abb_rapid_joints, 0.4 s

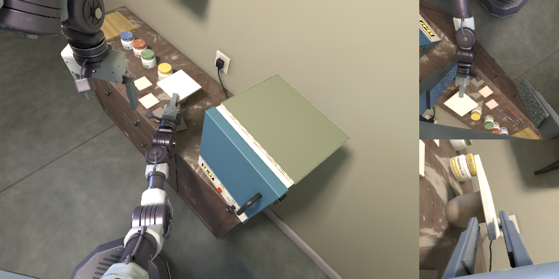R joints 31 -3 -18 53 13 5 98, 793 -107 89, 100 7 0, 0 0 100, 33. L joints 143 -9 -137 84 -36 57 -172, 514 -29 361, 0 0 -100, 0 100 0, 104. Torso joints 741. Camera 199 -294 798, 51 1 -86, 19 -98 11
T_ROB_R: MoveAbsJ [30.9,-2.5,-18.0,53.3,12.5,5.0,98.1], vmax, fine, tool0;
T_ROB_R: g_MoveTo 32.6;
T_ROB_L: MoveAbsJ [142.6,-8.7,-137.3,83.9,-36.4,56.7,-171.8], vmax, fine, tool0;
T_ROB_L: g_MoveTo 104.0;
Set_torso [741.5];

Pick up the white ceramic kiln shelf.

T_ROB_R: MoveAbsJ [34.2,-3.6,-17.2,47.1,12.2,7.6,98.5], vmax, fine, tool0;
T_ROB_R: g_MoveTo 0.7;
